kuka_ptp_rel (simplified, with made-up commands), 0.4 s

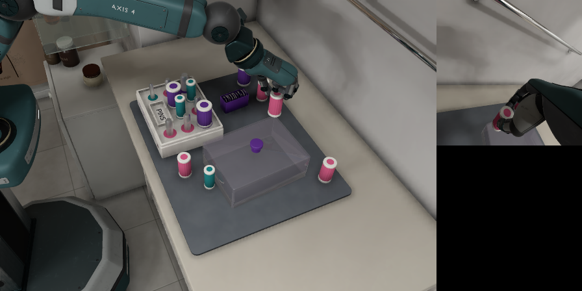R joints 9 31 74 34 25, 746 -84 174, 14 24 -96, 87 -49 0, 14, tips 16 27 124, 16 68 125, 7 44 67. Torso joints 475. Base. Camera 498 -725 773, 12 64 -76, 99 -17 1

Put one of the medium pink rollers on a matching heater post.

PTP_REL {A1 0.40, A2 -15.62, A3 21.96, A4 -6.27, A5 0.21}
GRIP(0.4)
SET_middle({middle_x 0.0, middle_y 1.1, middle_z -2.3})
